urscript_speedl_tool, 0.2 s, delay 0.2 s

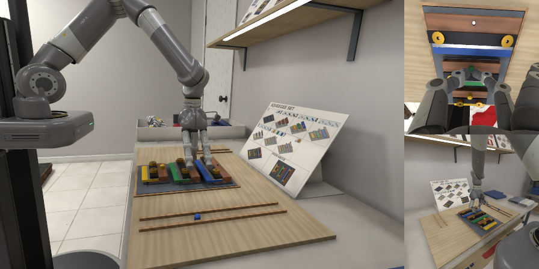R -29 255 734, 0 100 0, 25 0 -97, 3, tips 0 -15 176, 30 124 158, 0 11 178, -30 125 157. Base. Camera 341, 1 23 97, 100 -4 0

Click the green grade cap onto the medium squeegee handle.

speedl(in_tool([0.000, 0.000, 0.029, 0.00, 0.00, 0.00]), a=5)
rq_move(255)
set_thumb([0.000, 0.065, -0.029])
set_index([0.000, -0.018, 0.014])
set_middle([0.000, -0.103, -0.053])
set_ring([0.000, -0.022, 0.017])
set_base([0.000, 0.000, 0.00])
